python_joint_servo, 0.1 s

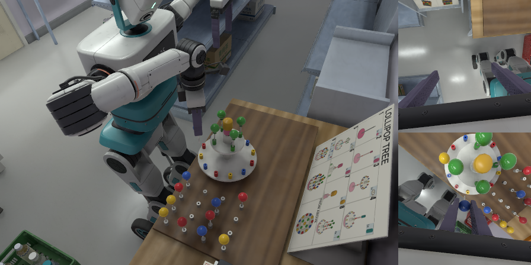R joints 133 41 -110 123 -58 82 45, 332 -147 197, 1 0 -100, 49 -87 1, 27. L joints 138 76 -93 131 129 -113 64, 250 299 259, 0 0 -100, 0 -100 0, 128. Torso joints 355. Base. Camera 612 -690 823, -31 61 -73, 92 40 -6
right.servo_j([2.330, 0.710, -1.914, 2.149, -1.008, 1.438, 0.784])
right.gripper.move(0.027)
left.servo_j([2.401, 1.319, -1.627, 2.295, 2.258, -1.966, 1.113])
left.gripper.move(0.128)
torso.move(0.355)
base.move(0.000, 0.000, 0.000)

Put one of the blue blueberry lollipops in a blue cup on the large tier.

right.servo_j([2.332, 0.564, -1.892, 2.086, -0.956, 1.386, 0.959])
right.gripper.move(0.021)
left.servo_j([2.400, 1.320, -1.628, 2.296, 2.256, -1.964, 1.112])
